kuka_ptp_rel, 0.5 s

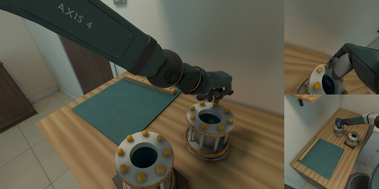R joints 18 46 87 -8 6, 757 -205 141, 32 -4 -95, 87 -37 31, 0, tips 21 44 80, 17 49 125, 6 44 74. Torso joints 619. Base. Camera 403 -362 425, 44 70 -57, 79 -61 -13

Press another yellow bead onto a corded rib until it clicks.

PTP_REL {A1 -0.11, A2 -3.72, A3 4.71, A4 -5.44, A5 0.17}
SET_index({index_x 0.5, index_y -1.1, index_z -0.8})
